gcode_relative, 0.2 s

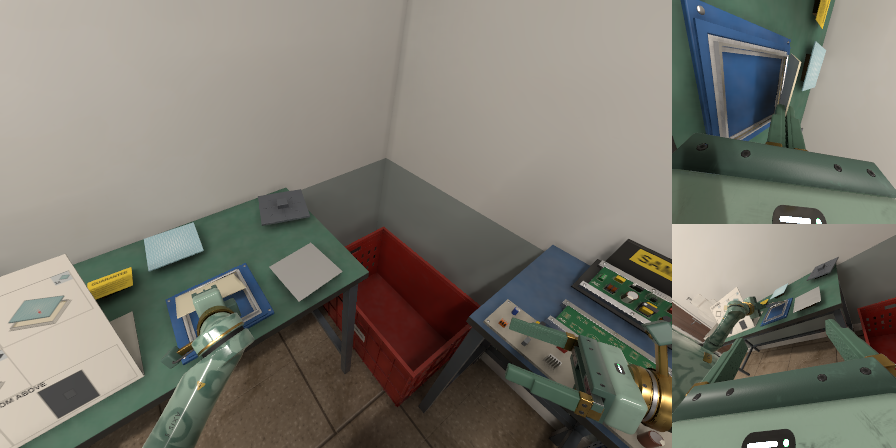R 321 -264 231, 48 85 -19, 78 -52 -35, 110. L 453 303 104, 65 54 -53, 46 27 84, 1. Base. Camera 128 3 648, 74 3 -67, 4 -100 0

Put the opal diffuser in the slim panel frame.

T2 G91 G1 X4.2 Y-0.9 Z-4.5 A0.0 B0.0 C0.0 S0.0
